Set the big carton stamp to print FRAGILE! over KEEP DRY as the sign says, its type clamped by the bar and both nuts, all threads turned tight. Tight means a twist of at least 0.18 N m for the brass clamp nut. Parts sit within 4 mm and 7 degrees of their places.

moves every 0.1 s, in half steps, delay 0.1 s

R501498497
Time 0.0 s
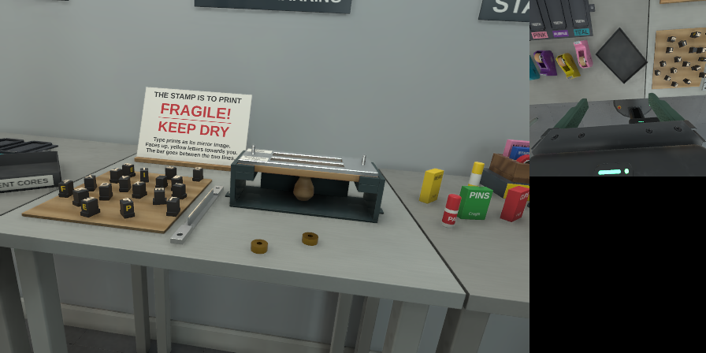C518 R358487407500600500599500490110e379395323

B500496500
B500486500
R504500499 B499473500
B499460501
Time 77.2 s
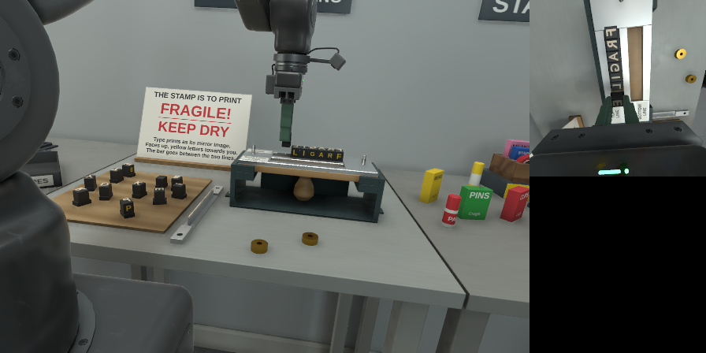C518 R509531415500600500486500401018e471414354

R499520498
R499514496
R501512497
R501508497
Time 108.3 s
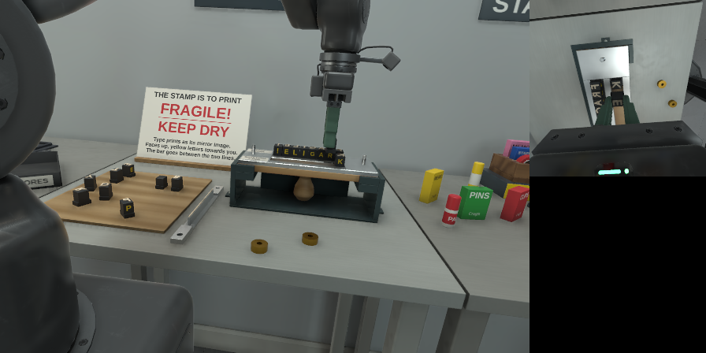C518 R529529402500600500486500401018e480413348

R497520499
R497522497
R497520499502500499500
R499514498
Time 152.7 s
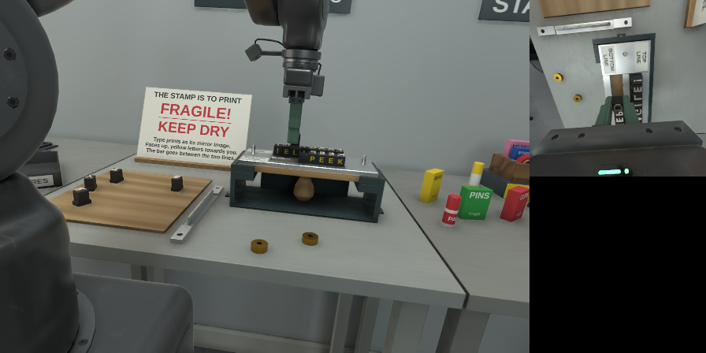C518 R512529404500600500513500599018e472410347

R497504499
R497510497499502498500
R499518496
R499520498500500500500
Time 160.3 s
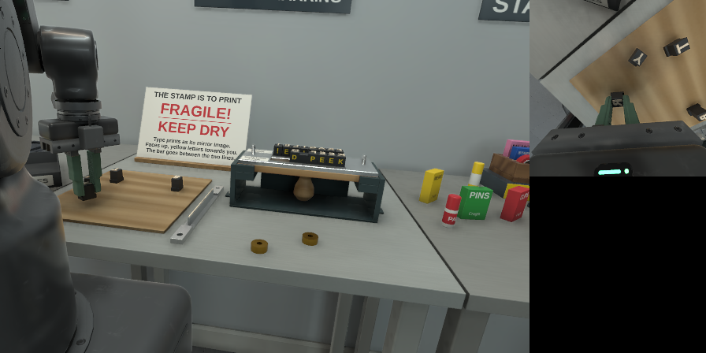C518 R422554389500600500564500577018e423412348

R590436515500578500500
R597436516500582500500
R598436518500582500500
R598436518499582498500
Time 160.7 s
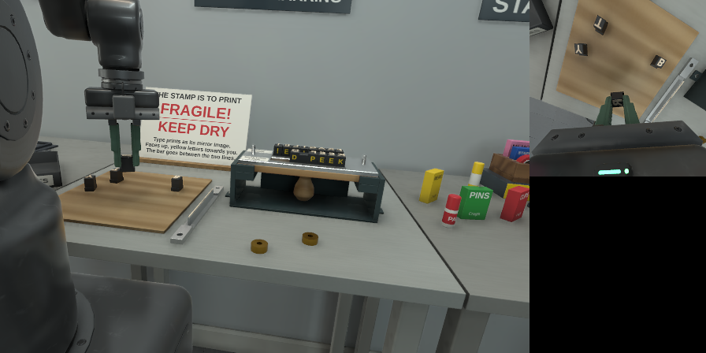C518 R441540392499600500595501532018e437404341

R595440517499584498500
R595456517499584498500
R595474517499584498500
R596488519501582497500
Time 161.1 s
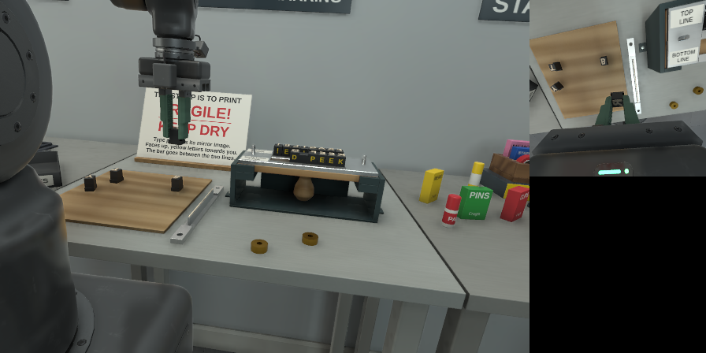C518 R461528396499600500596501470018e448401335

R595496517501582497500
R597500516500584500500
R595500517500584500500
R595500517499582498500
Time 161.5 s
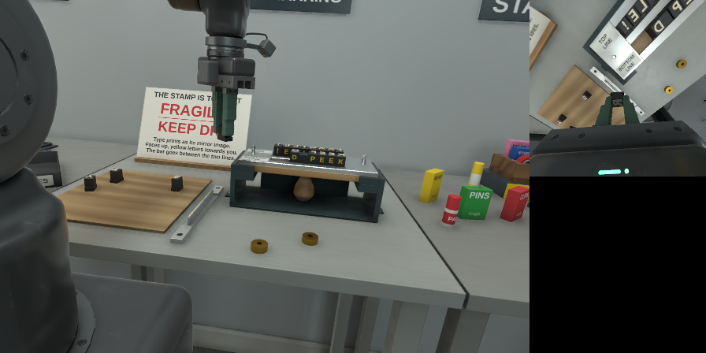C518 R482527400499600500560500420018e457403339

R593500516499580498500
R581502514501572497500
R565506511501560497500
R543510506502538499500
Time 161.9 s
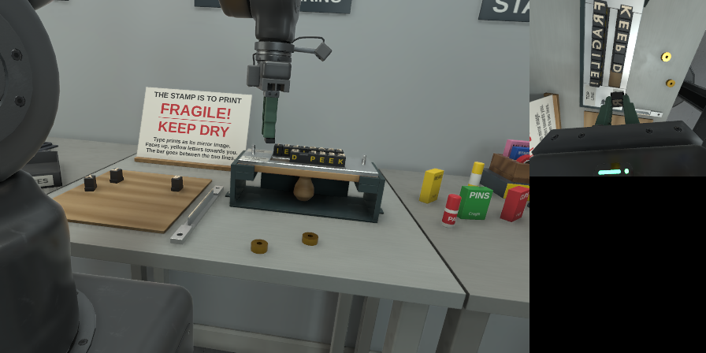C518 R502527404500600500505500400018e466407344

R520510503500518500500
R506506500500506500500
hold
hold
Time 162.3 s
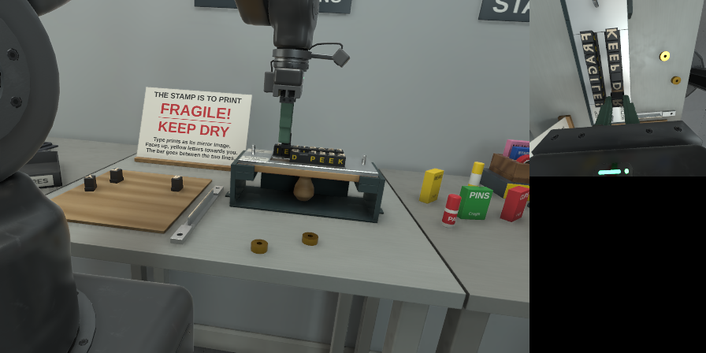C518 R508529405500600500486500401018e470410347

hold
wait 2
R497498499
R495498498
hold
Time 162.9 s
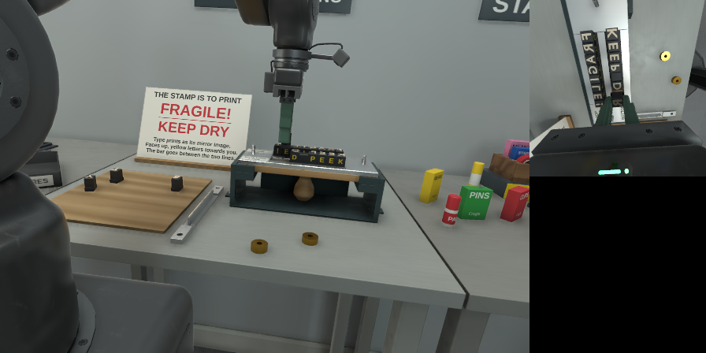C518 R508529405500600500487500401018e470409347

hold
hold
R499504498499502498500
R499510498
R499516498
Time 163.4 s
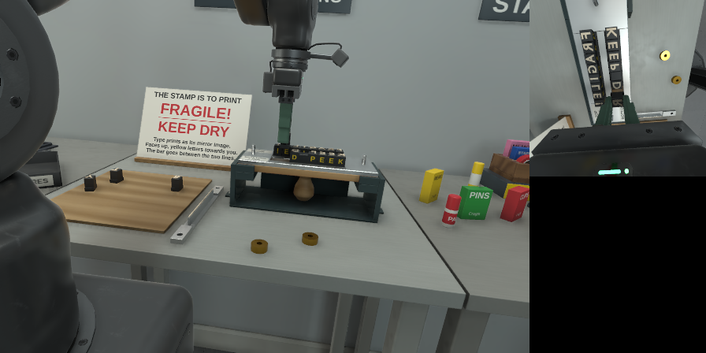C518 R508529405500600500486500401018e469409347

R499520498
R499522498
R499520498
R499516498
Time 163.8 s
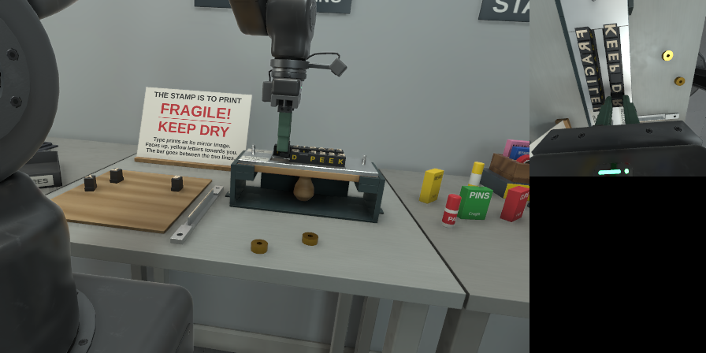C518 R508534405500600500486500401018e470411350

R501512497
R501508497
R501506497
hold
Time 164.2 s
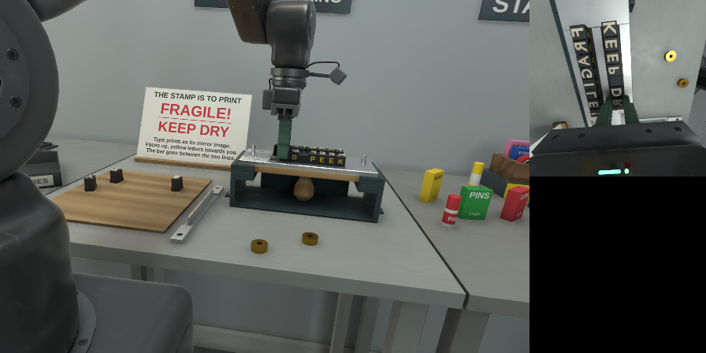C518 R508537405500600500486500401018e471413351

hold
R499500498500500500510
R499500498500500500509
hold
hold
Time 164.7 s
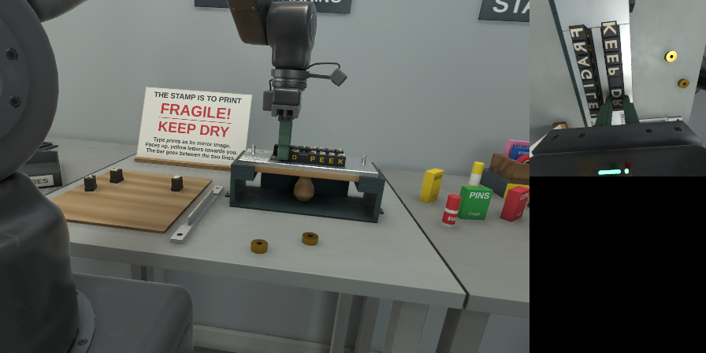C518 R509537405500600500486500401018e471413351

hold
hold
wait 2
R498490501
R497480499
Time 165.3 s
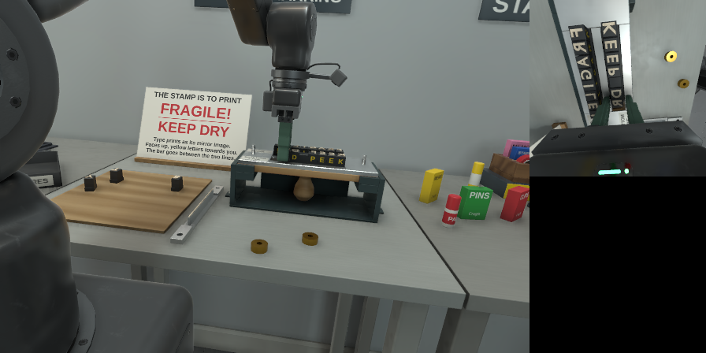C518 R509538405500600500486500401027e471413351

R495466498
R490458497500498500500
R472466499500496500500
R449482501500494500500
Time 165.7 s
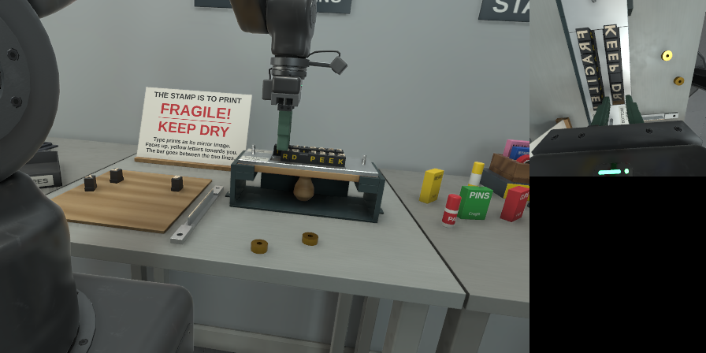C518 R508531405500600500486500401027e469410348

R424492501500492500500
R406496499500490500500
R396498499500488500500
R394500500500488500500
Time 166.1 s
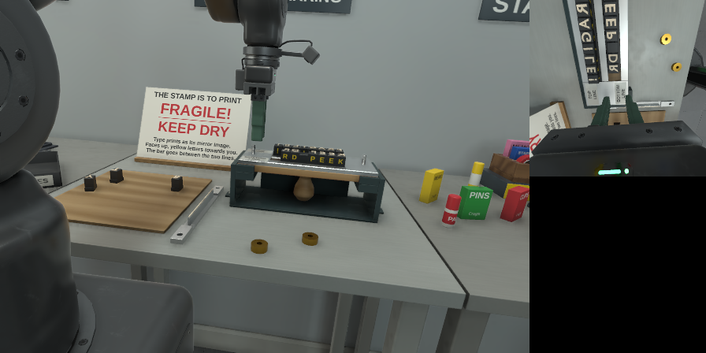C518 R493529405501600500492500400027e462407345

R392500500501488502500
R393498502501488502500
R394498500500488500500
R394500500500488500500
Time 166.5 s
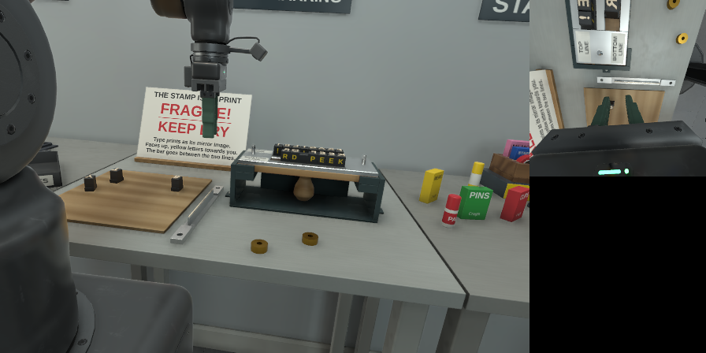C518 R470529406501600500501500400027e451405343

R394498500501488502500
R394500500501488502500
R394512500501488502500
R394526501501488502500
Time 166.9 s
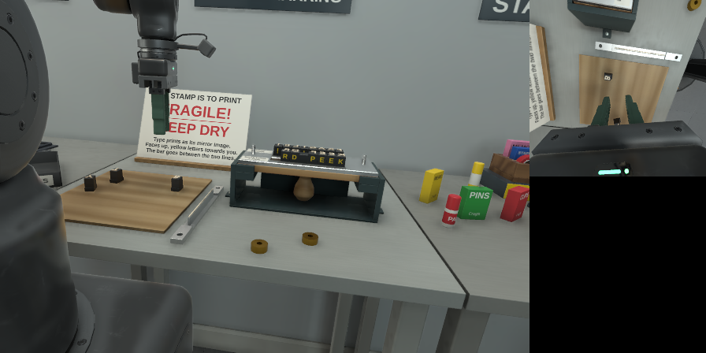C518 R447529406501600500510500401027e441404341

R394550501500488500500
R398570500500488500500
R413576501501490502500
R432568501501492502500
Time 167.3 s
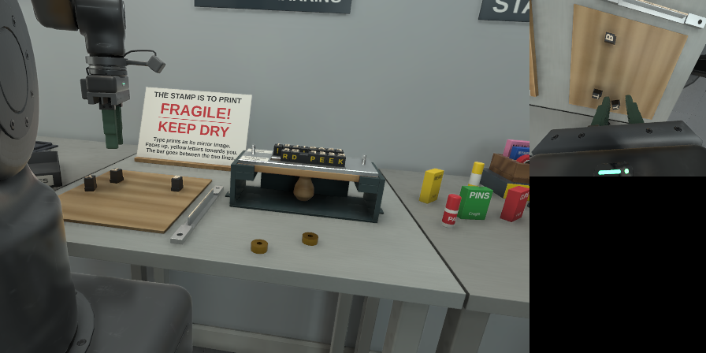C518 R424539406501600500519500402027e428410347

R460548500
R480524498501498502500
R495508498
hold
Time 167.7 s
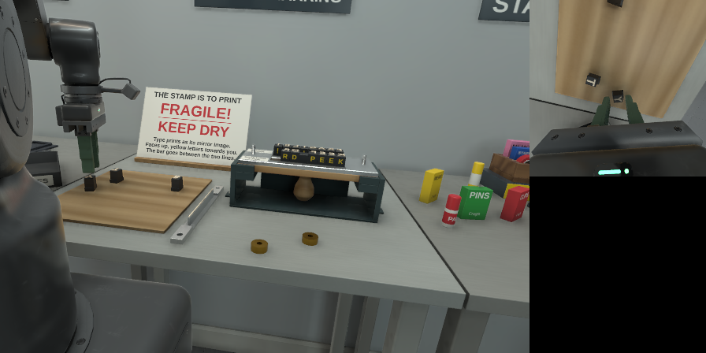C518 R413550407501600500523500403027e420416353

hold
R502498499
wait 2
R503498497
R506498498
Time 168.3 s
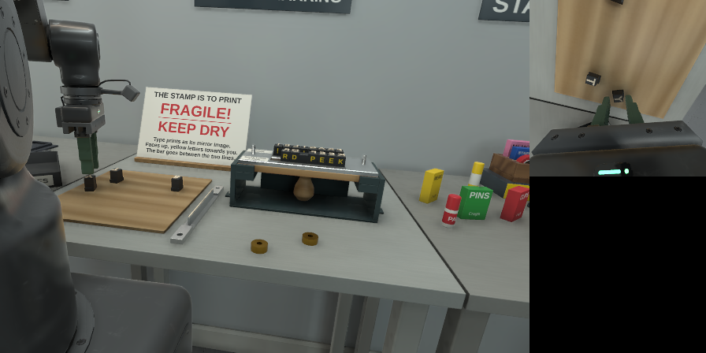C518 R413551407500600500523500403027e420416354

hold
hold
hold
R501506497
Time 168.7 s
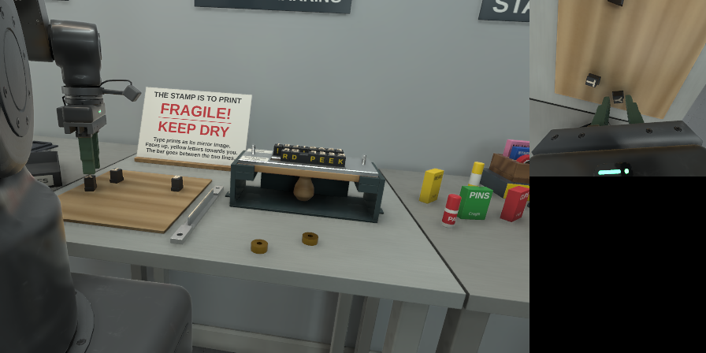C518 R414551407500600500523500403027e420416354

R501514497
R501522497
R501524497
R501522497
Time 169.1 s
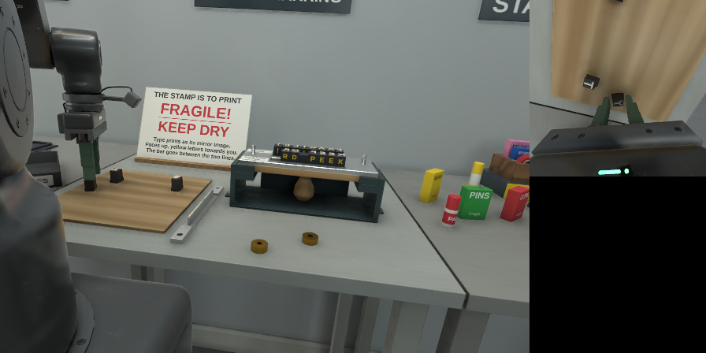C518 R414554407500600500523500403027e419418356

R501516497
hold
hold
R501498497500500500484
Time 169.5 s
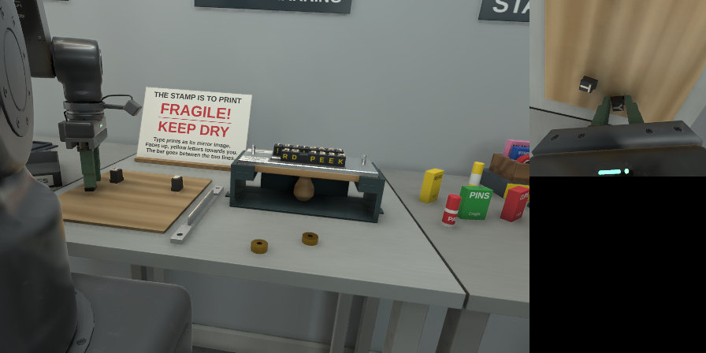C518 R414557407500600500523500403027e418420358

hold
hold
hold
hold
hold
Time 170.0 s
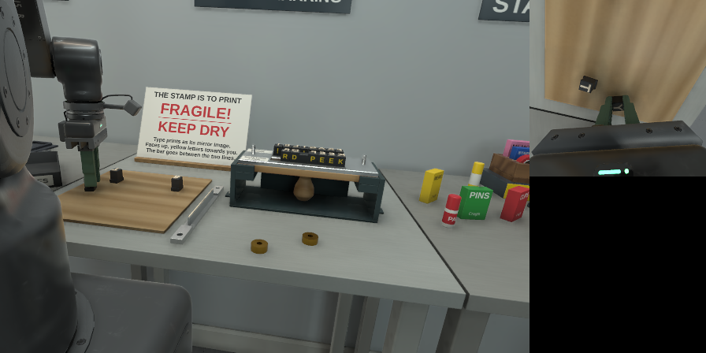C518 R414557407500600500523500403018e418420358

hold
R502498499500500500504
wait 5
R506492498500496500500
R514482497500486500500
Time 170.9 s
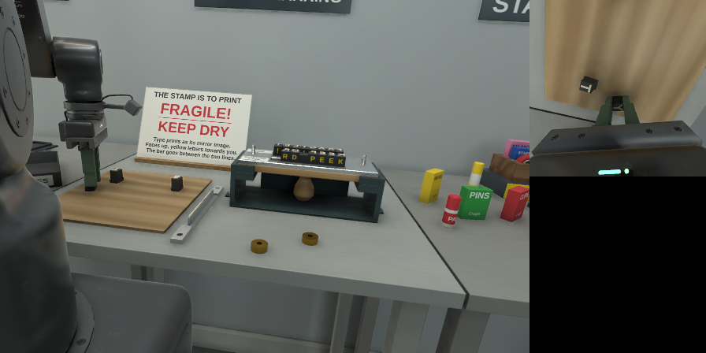C518 R414557407500600500524500403018e418420358

R537462497501468502500
R561444498501448502500
R582436497500432500500
R592436495499422498500
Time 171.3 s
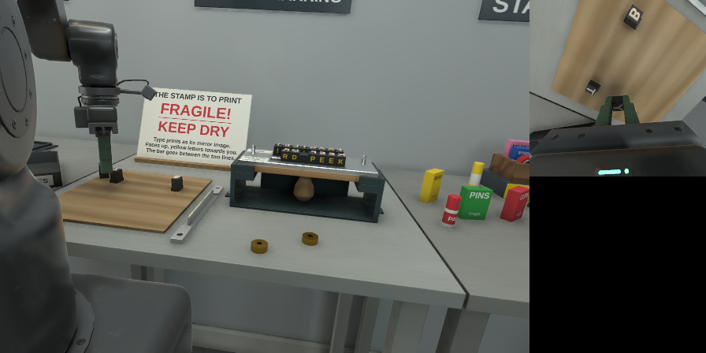C518 R423548407499600500551501414018e425415354

R596436496500416500500
R597436497500414500500
R597436497500414500500
R597440497499414498500
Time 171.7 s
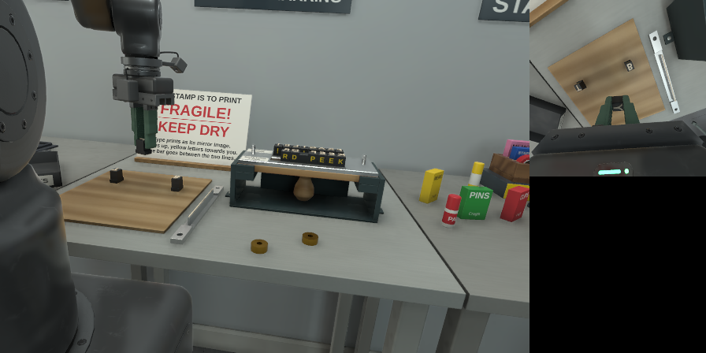C518 R444535406499600500591501459018e438407346

R597456497499414498500
R596472496500414500500
R596486496500414500500
R597494497502414499500
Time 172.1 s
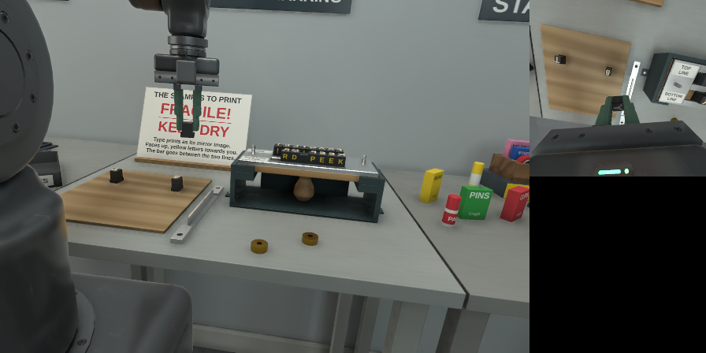C518 R465526406499600500598501522018e448404341

R595500498501412497500
R594500496499414498500
R594500496500414500500
R592500497500416500500
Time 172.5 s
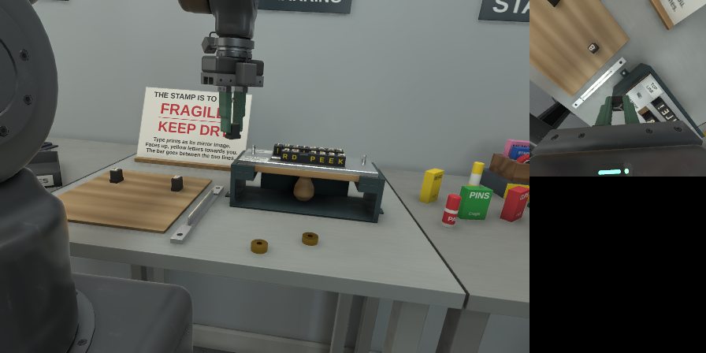C518 R485526406500600499565501576018e457405343

R584502498502424499500
R569506497502438499500
R544510497499458498500
R520510497499478498500
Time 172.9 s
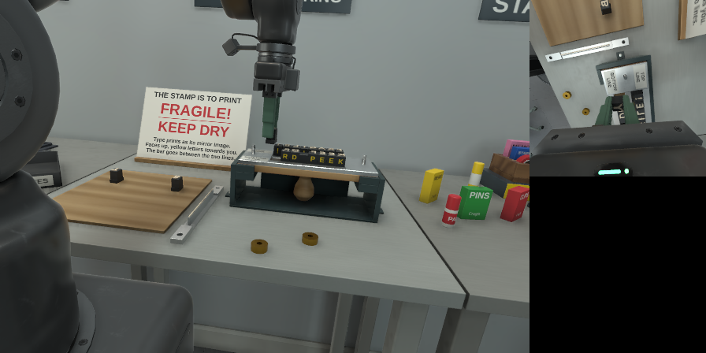C518 R502528405499600500520500598018e466408345

R506506498
R501502497502498499500
hold
hold
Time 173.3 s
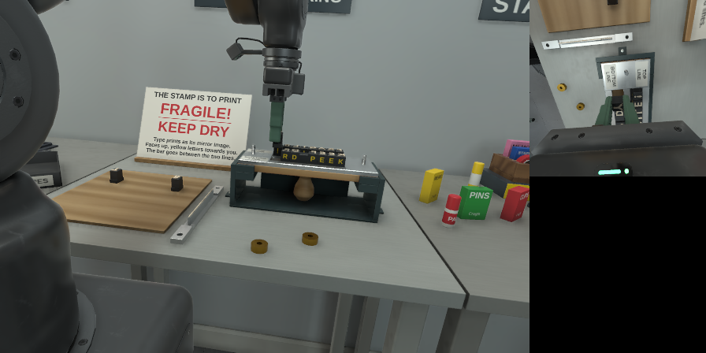C518 R504529405500600500513500599018e467409347

hold
hold
R496498499
hold
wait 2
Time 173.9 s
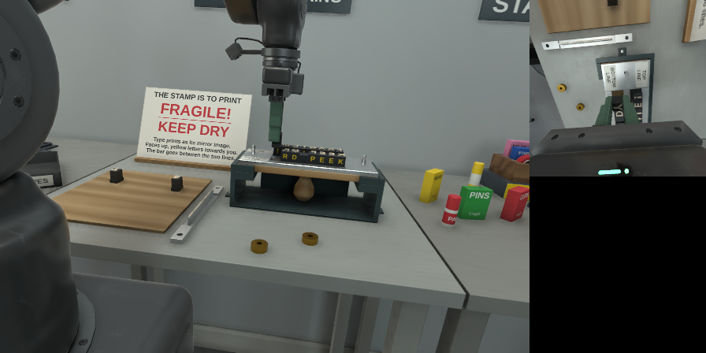C518 R504529405500600500513500599018e467409347

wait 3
R499504498
R499510498
R499516498
R499520498
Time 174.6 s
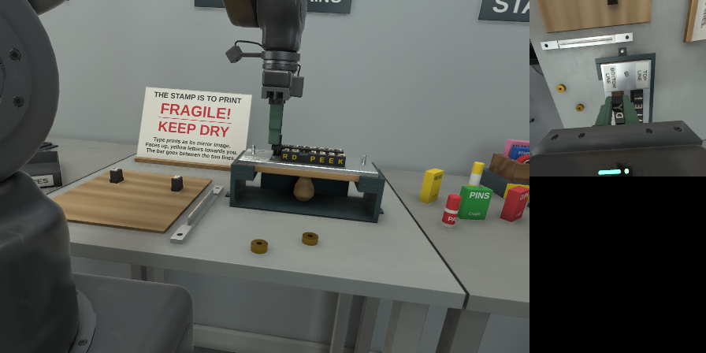C518 R504531405500600500513500599018e467409347

R499520496
R499520496
R497516499
R497512499
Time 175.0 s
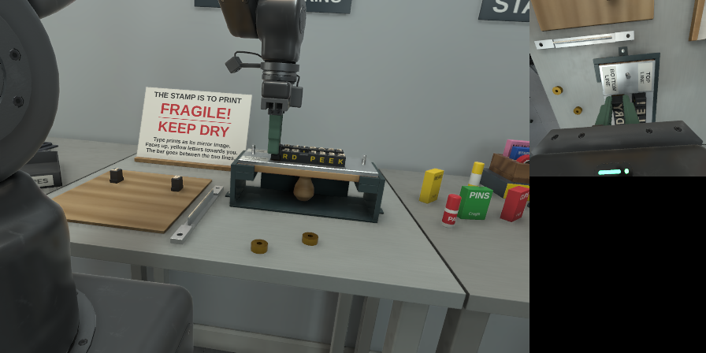C518 R504535405500600500513500599018e468411350

R499508498
R499506498
hold
hold
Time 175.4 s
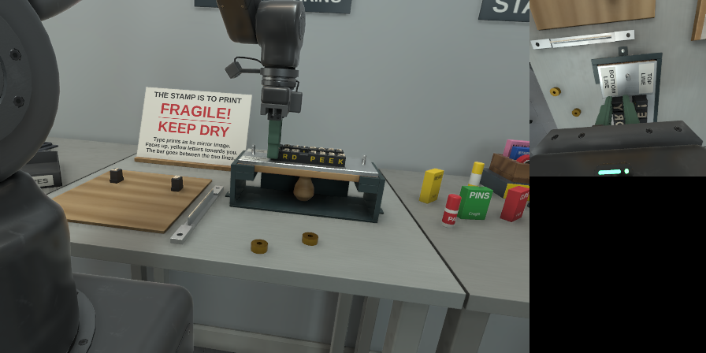C518 R504537405500600500513500599018e469412351

R499500498
hold
R499500498500500500510
R499500498500500500509
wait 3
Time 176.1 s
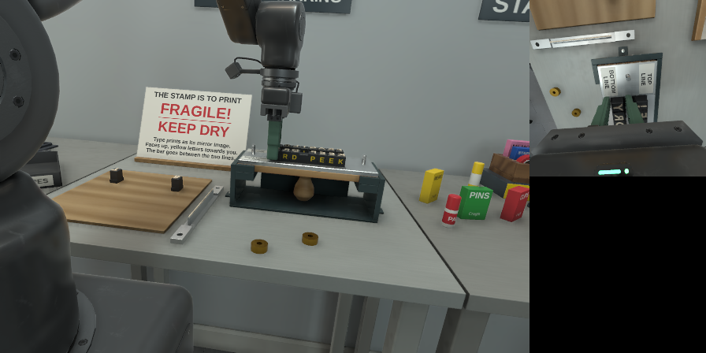C518 R504537405500600500513500599027e469412351

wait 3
R499490498
R499478498
R497460497500504500500
R493448492500508500500
R481458481500522500500
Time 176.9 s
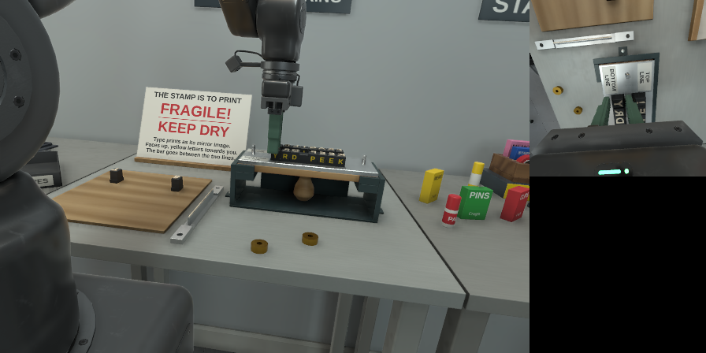C518 R504533405500600500514500599027e468410349

R467476467500538500500
R454490453500556500500
R446498443500568500500
R440504439500576500500
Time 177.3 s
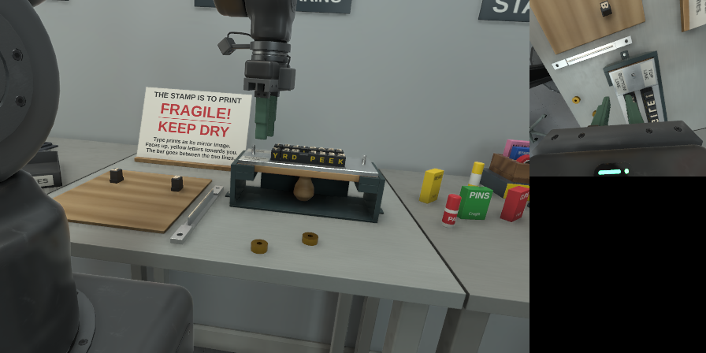C518 R497527399500600500540500592027e463405341

R439512437500578500500
R439536437500578500500
R439560437500580500500
R439576437498578501500
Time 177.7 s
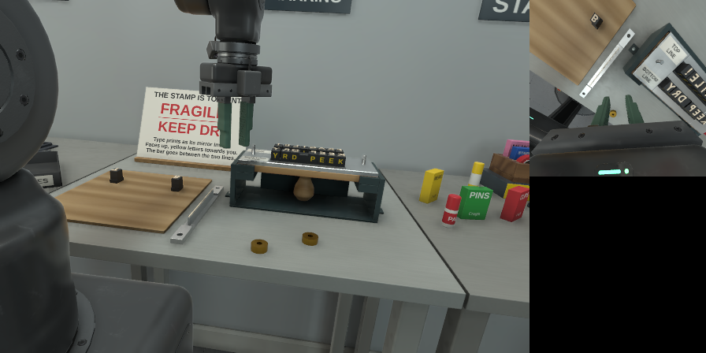C518 R484531386500600500583499555027e457401333

R440582439501576502500
R449582446501566502500
R459572457500554500500
R474548473500534500500
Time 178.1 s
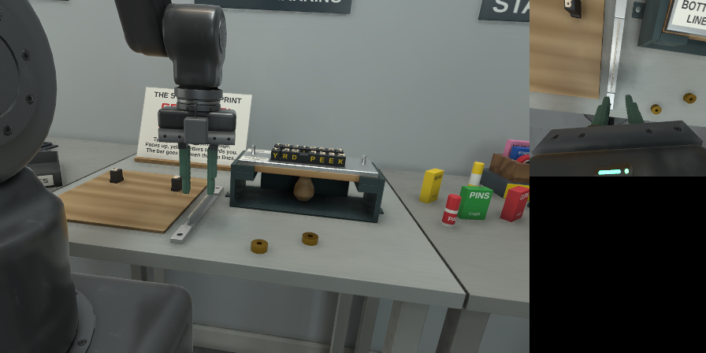C518 R473546374500600500600500509027e453404342

R486524486500516500500
R495510493500506500500
hold
hold
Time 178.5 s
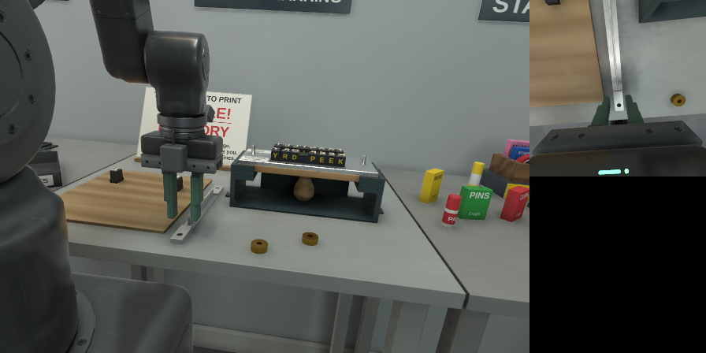C518 R468555369500600500599500487027e451408349

hold
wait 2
R502500499
hold
hold
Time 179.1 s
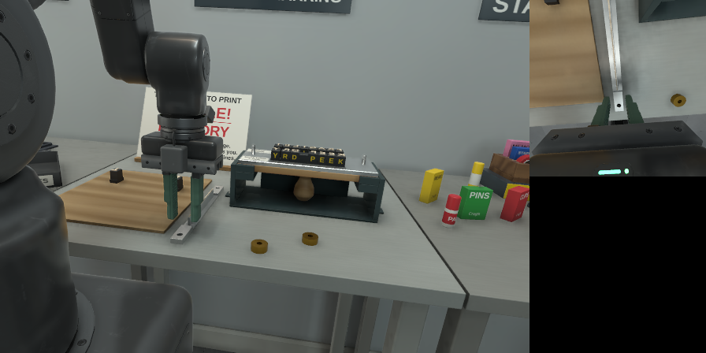C518 R469556369500600500599500487027e451408349

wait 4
R500506500
R500512500501500502500
R500520500
R500522500
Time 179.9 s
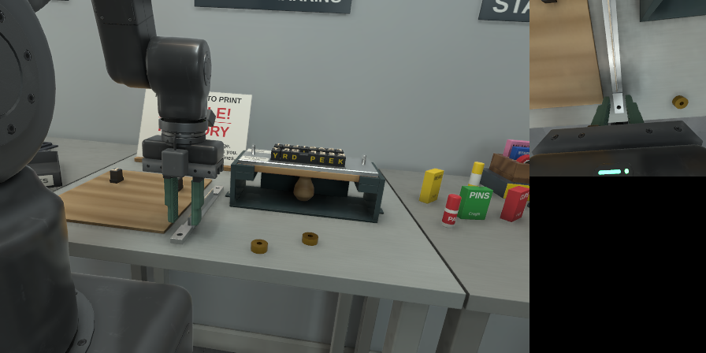C518 R469558370500600500599501487027e452409351

R500520500
R500514500
hold
hold
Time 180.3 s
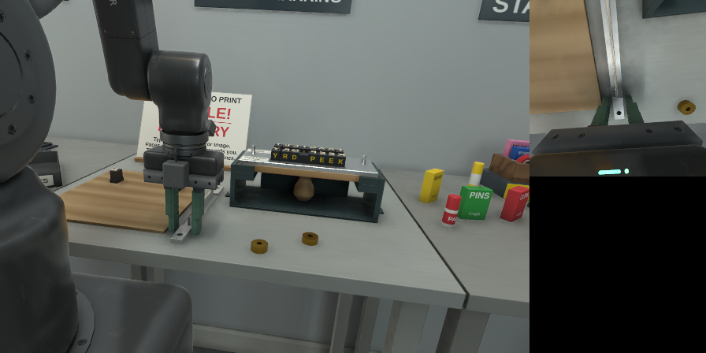C518 R469562370499600500599501487027e452413356

R499498498500500500482
hold
hold
hold
hold
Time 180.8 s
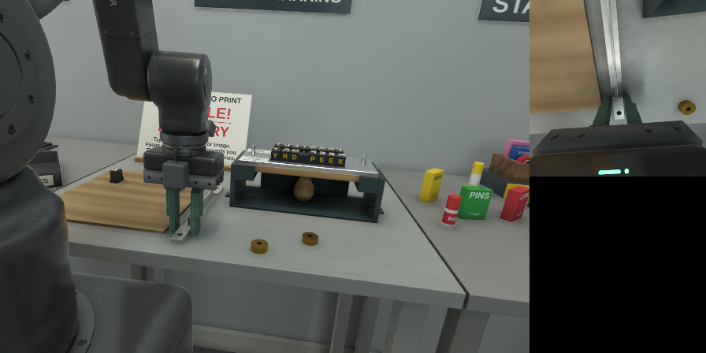C518 R469562370499600500599501487019e452413356

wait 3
R501492497
R501482497
R499466498
R499452498
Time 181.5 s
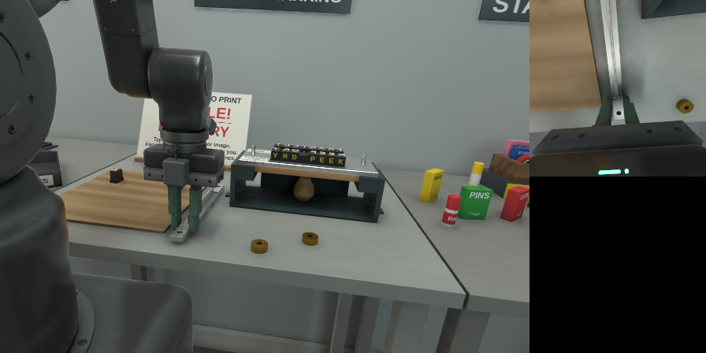C518 R469560370499600500599501487019e452412354

R499444498
R499446498
R500460500
R500476500
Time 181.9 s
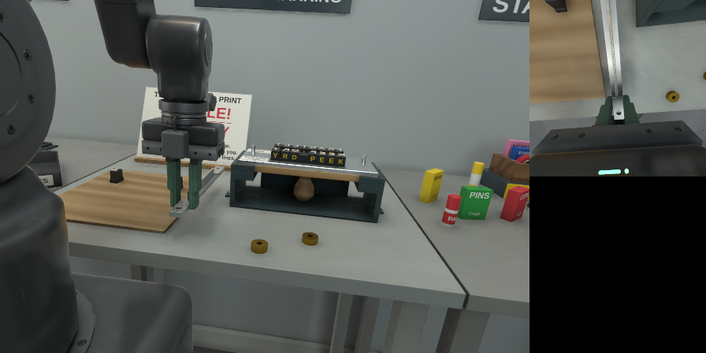C518 R469549370499600500599501487019e451404341

R500490500
hold
hold
R504490501502498499500
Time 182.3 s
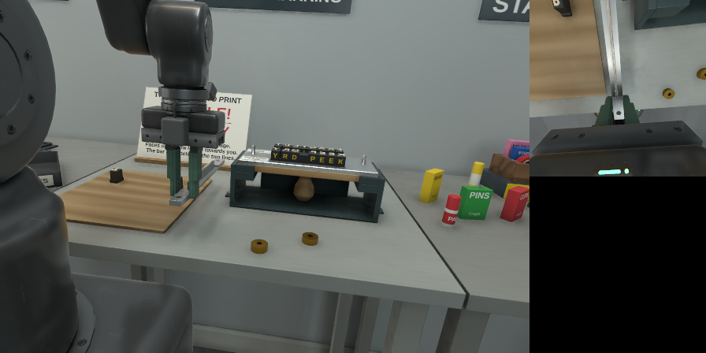C518 R469546370499600500599501487019e451402338

R512474504502494499500
R528450513500482500500
R546432522500472500500
R563432528500462500500
